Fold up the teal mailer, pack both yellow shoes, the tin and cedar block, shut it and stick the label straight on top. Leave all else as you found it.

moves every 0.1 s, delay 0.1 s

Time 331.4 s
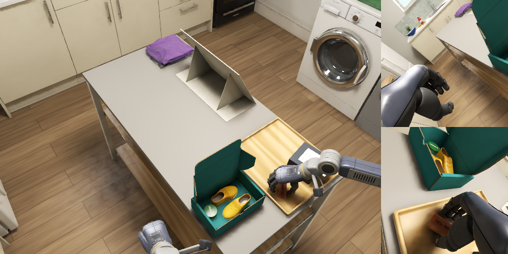C550 R587772400500600500403500522042t515516625i521573626m504573625r487573621l472575609e685715368 L478729334493599516541517410025t515473624i521433626m504434625r488433622l473431609e494683224

Rt500506500i500494500m500495500r500495500l500495500
Ri500494500m500495500r500496500l500495500
Rt500507500i500494500m500495500r500496500l500495500
Rt500507500i500494500m500495500r500496500l500495500
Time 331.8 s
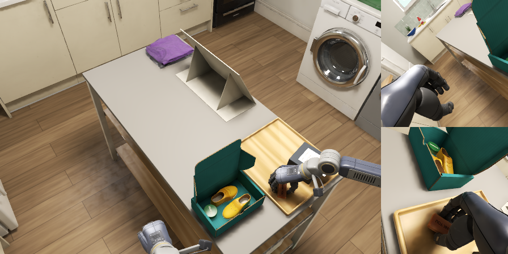C550 R587772400500600500403500522032t515519625i521567626m504567625r487568621l472569609e685715368 L478729334493599516541517410025t515473624i521433626m504434625r488433622l473431609e494683224

Rt500508500i500494500m500495500r500496500l500495500
Rt501507499i500497499m500499500r500493500l500494500
Rt501514497i500494498m500498499r500494500
Rt502520495i500492497m500497498r500499500
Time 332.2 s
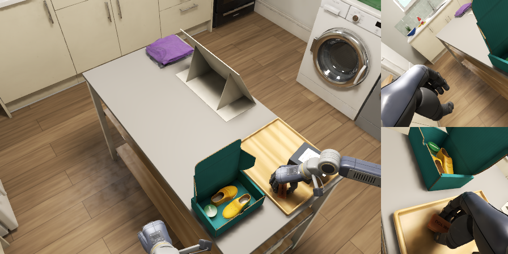C550 R587772400500600500403500522029t515520626i521564626m504564626r487563622l472562609e685715368 L478729334493599516541517410025t515473624i521433626m504434625r488433622l473431609e494683224

Rt502523494i500491497m500496498r500498499
R500501499500500500500t501523494i500489497m500495498r501497499l500498500
Ri499488497m500494498
Rt500521495
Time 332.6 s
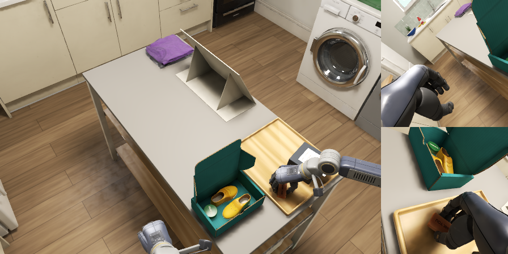C550 R587772400500600500403500522027t516522625i521564626m504564625r487563622l472560609e685715368 L478729334493599516541517410025t515473624i521433626m504434625r488433622l473431609e494683224

Rr500497499
hold
R501501500
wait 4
R501499500
R501494500
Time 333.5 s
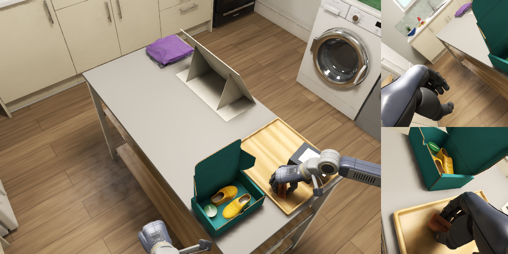C550 R587772400500600500403500522027t515522625i521564626m504563625r487563622l472559609e685715368 L478729334493599516541517410025t515473624i521433626m504434625r488433622l473431609e494683224

R501485500
R501472499
R501466498
R500476499t499522494i500488496
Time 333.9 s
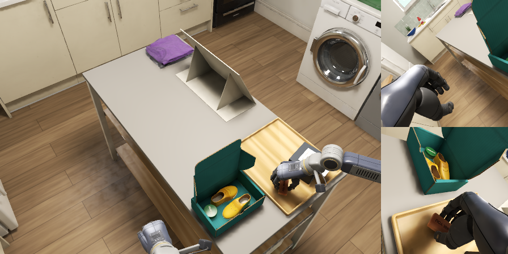C550 R587762400500600500403500522027t515522625i520564626m504563625r487563622l472559609e686711370 L478729334493599516541517410025t515473624i521433626m504434625r488433622l473431609e494683224

hold
hold
hold
R501500499
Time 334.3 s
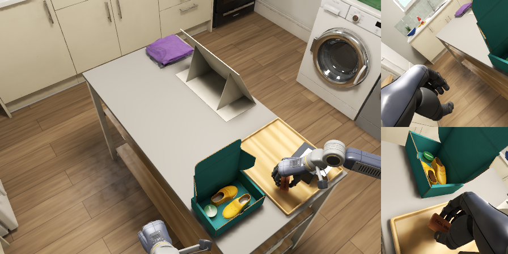C550 R586759400500600500403500522027t515522625i521564626m504564625r487563622l472559609e686711371 L478729335493599516541517410025t515473624i521433626m504434625r488433622l473431609e494683224

hold
R499487496500499500500
R494465490500497500500e499484515
R486458481500494500500e493481521
R478470470500491500500e485488521
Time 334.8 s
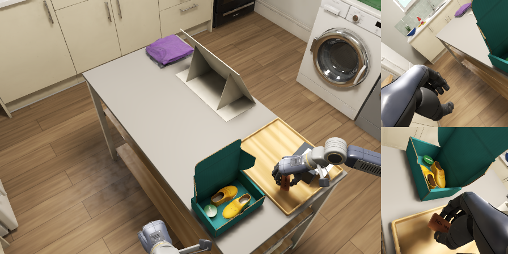C550 R585750397500600500402500519027t515522625i521564626m504564625r487563622l472559609e685706376 L478729334493599516541517410025t515473624i521433626m504434625r488433622l473431609e494683224

R466486470500491500500e471496524
R454499478500495500500e458502527
R448506486500498500500e450504525
R448507490e449504520
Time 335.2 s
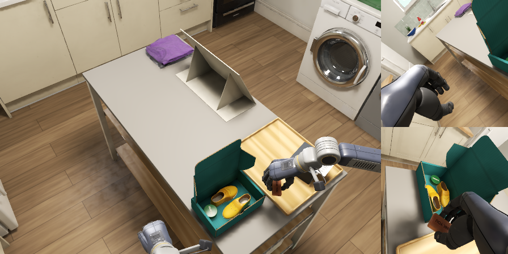C550 R568746386500600500400500509027t515522625i521564626m504564625r487563622l472559609e668705386 L478729334493599516541517410025t515473624i521433626m504434625r488433622l473431609e494683224

R450507492e450503515
R452508495e452503510
R460513499e460503505
R472520504
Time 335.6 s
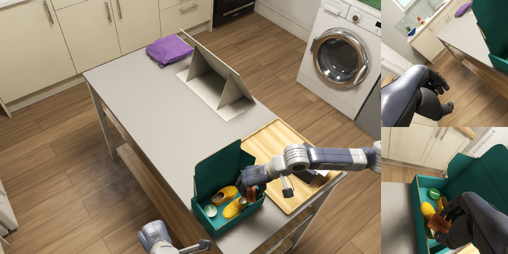C550 R546749383501600500400501509027t515522625i521564626m504564625r487563622l472559609e648706391 L477729334493599516541517410025t515473624i521433626m504434625r488433622l473431609e494683224

R484524507
R493524507
R498522505
R500518503
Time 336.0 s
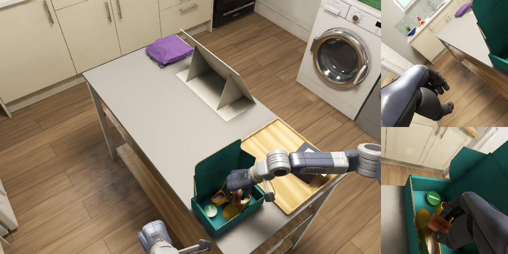C550 R539759385501600500400501509027t515522625i521564626m504564625r487563622l472559609e643710389 L477729334493599516541517410025t515473624i521433626m504434625r488433622l473431609e494683224

R501512500
Rt499521495r501496498
hold
hold
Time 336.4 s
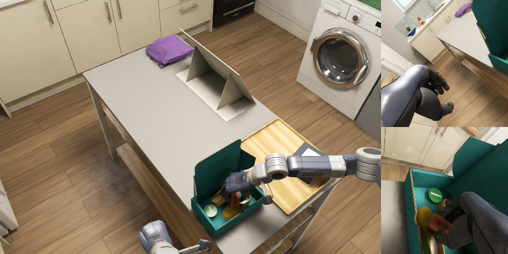C550 R539763386500600500400500509027t514522625i521563626m504564625r488563622l472559609e643711388 L478729334493598516541517410025t515473624i521433626m504434625r488433622l473431609e494683224

R501500500
Rm501495499r500497499
R501500500
hold
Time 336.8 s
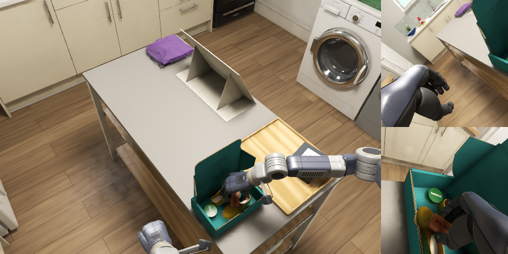C550 R539763386500600500400500509027t514522625i521563626m504563625r488563621l472559609e643711389 L477729334493599516541517410025t515473624i521433626m504434625r488433622l473431609e494683224

hold
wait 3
Rt500521495i499490497r500497499
Rt500510498i500495499m500498499r500499500
Rt500499500i501500500m500501500r500501500
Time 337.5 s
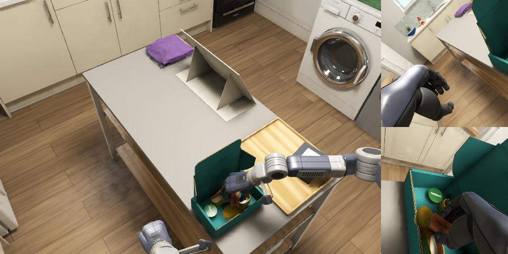C550 R539763386500600500400500509027t514522625i521564626m505564626r487563621l472559609e643711388 L477729334493599516541517410025t515473624i521433626m504434625r488433622l473431609e494683224

Rt500498500i500501500m500502500r500502500l500502500
Rt500497500i500503500m500503500r500503500l500504500
R501499499t500497500i500504500m500504500r500504500l500505500
Rt500494500i500510500m500509500r500509500l500511500
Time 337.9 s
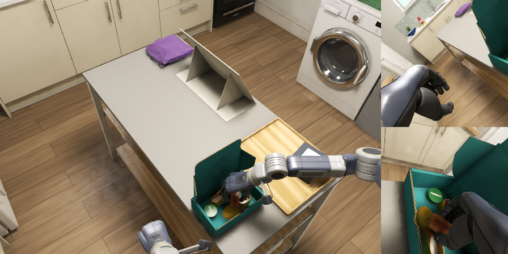C550 R539763386500600500400500509033t514519625i521567626m504567626r487567622l472562609e643711388 L477729334493599516541517410025t515473624i521433626m504434625r488433622l473431609e494683224

Rt501496499i500508499l500511500
Rt501501499i500505499m500505499l501511500
Rt501504500l500507500
Rt500504500
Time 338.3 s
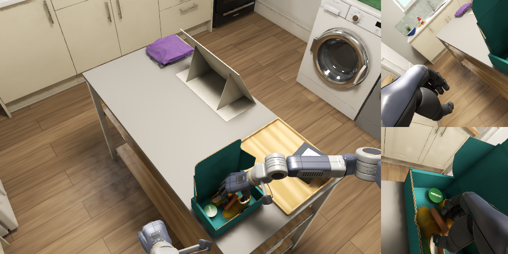C550 R539763386500600500400500509042t515517624i521574625m504574625r487574622l473575609e643711388 L477729334493599516541517410025t515473624i521433626m504434625r488433622l473431609e494683224

hold
hold
Rt500501500
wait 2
R505478496500499500500r500498500l500498500 Lt500505500i500495500m500495500r500495500l500495500
R512459492t500505499i500498500m500499500 Lm500494500
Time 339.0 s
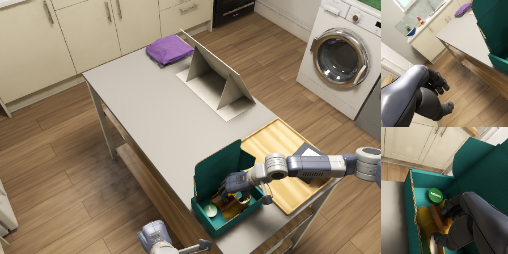C550 R539759385500600500400500508040t515520624i521574625m504574625r487574622l472576609e644710389 L477729334493599516541517410026t515474624i521432626m504433625r488432622l473430609e494683224

R529463493t500502500m500498500e524488505
R545477497t500505499i500498500m500499500e541494498
R554486502t500499500m500498500e551497491
R558490506t500504500i500498500e554498484
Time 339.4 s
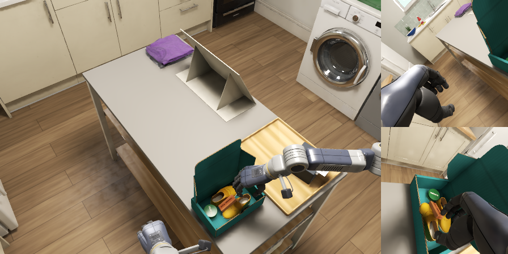C550 R556747384500600500400500508034t515524624i521572625m504573625r487572622l472575609e660707389 L477729334493598516541517410035t515478624i521428626m504428625r488428622l473426609e494683224

R558492509t500498501i500501500m500501500e554497479
R555492512498501500500i500500501m499500500e551496476 L502500500500500499500
R543490516492506503500i500501500e540499475 L506500501502501492500
R529488519484512507500m500499500e527504477 L510499502504501484500
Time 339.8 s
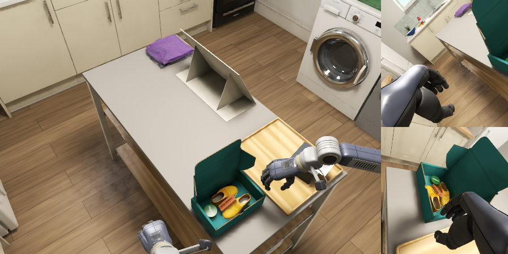C550 R578743389497600496401498512035t515522624i521572626m504572625r487572622l472574609e681706378 L479729335498599517541516410035t515478624i521428626m504428625r488428622l473426609e494683224

R520486521479516509500 L512499502505501479500
R517486521478518510500 L513499502506502476500
R516486521478518510500 L514499503506502476500
R516486520477518510500 L515499503506501476500
